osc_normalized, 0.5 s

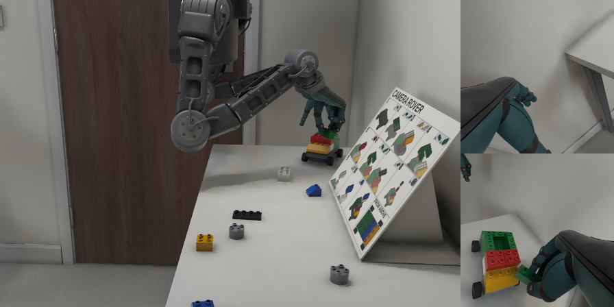R 387 -165 114, -1 0 -100, 87 48 -1, 12, tips 15 32 124, 24 59 126, 7 59 125, -10 41 60. L 360 231 41, 1 0 -100, -100 0 -1, 96, tips 15 12 123, 21 -106 124, 4 -106 125, -13 -107 122. Base. Camera 359 -1556 449, -17 94 -29, 98 18 1

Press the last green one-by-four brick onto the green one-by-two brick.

[0.034, 0.400, 0.005, 0.005, 0.007, 0.573, 1.00, 0.000, 0.000, 0.000, 0.000, 0.000, 0.000, 0.000, 0.000, 0.000, 0.000, 0.000, 0.000, 0.000, 0.000, 0.000, 0.000, 0.000, 0.000, -1.00, 0.000, 0.000, 0.000, 0.000, 0.000, 0.000, 0.000, 0.000, 0.000, 0.000, 0.000, 0.000, 0.000, 0.000, 0.000]
